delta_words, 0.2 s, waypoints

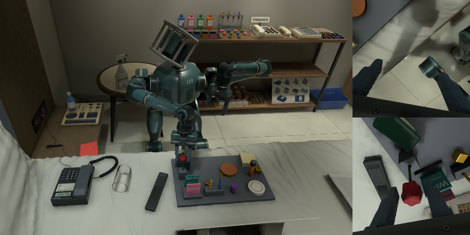R 61 828 837, -1 95 -30, 99 -3 -14, 41. L 230 735 1102, -10 99 -9, -69 0 73, 89. Base. Camera 1547, 2 59 81, 100 -4 0

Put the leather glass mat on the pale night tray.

R close 2 B500500500
